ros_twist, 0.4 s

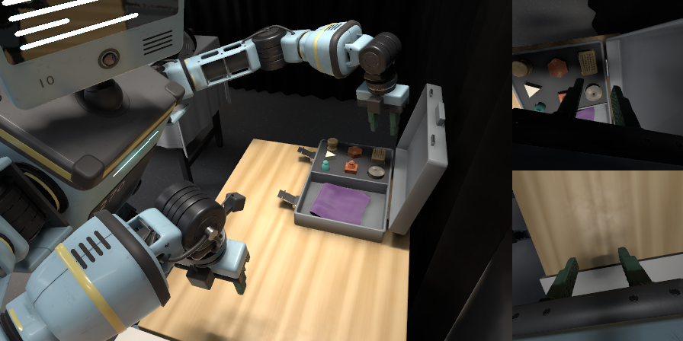R 456 -192 138, 0 19 -98, 100 1 0, 61. L 684 340 153, 18 12 -98, 92 -36 13, 41. Base. Camera 661 -493 667, -30 72 -63, 94 33 -7

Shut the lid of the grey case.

right_twist: {linear: {x: 0.000, y: 0.000, z: 0.000}, angular: {x: 0.00, y: 0.00, z: 0.00}}
right_gripper: {position: 0.061}
left_twist: {linear: {x: 0.008, y: -0.045, z: 0.083}, angular: {x: 0.27, y: -0.25, z: -0.61}}
left_gripper: {position: 0.041}
cmd_vel: {linear: {x: 0.000, y: 0.000}, angular: {z: 0.000}}
